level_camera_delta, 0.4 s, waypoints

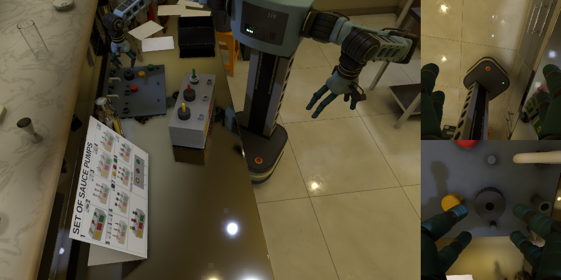R -420 908 1161, 0 100 -1, -99 0 -10, 48, tips 19 -32 130, 19 32 131, -19 32 131, -19 -32 131. L 380 662 634, 0 100 0, -96 0 -27, 112, tips 19 66 131, 19 -66 131, -19 -66 131, -19 66 131. Base. Camera 1000, 0 80 60, 100 0 0

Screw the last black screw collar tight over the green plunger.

R502559497500500500501t500500500i500500500m500500500r500500500 L500500500 B500500500
